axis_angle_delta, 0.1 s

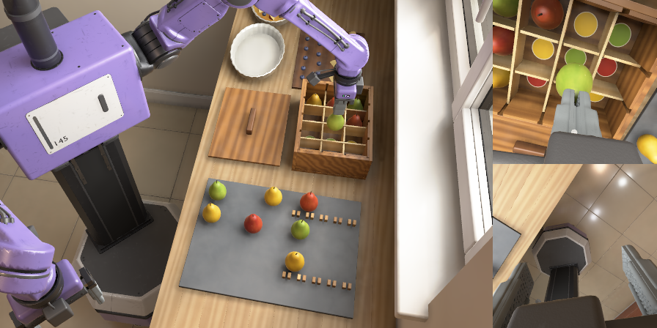R 553 -207 400, 0 0 -100, 0 -100 0, 94. L 373 608 172, 0 0 -100, 77 -64 0, 3. Base. Camera 929 -111 1205, -45 33 -83, 60 80 -1

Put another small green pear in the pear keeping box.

right position: 0.0 0.0 0.0
left position: 0.0 0.0 -4.5; rotation: -0.28 -0.69 -0.67 0.1; gripper: 0.6
base: 0.0 0.0 0.0
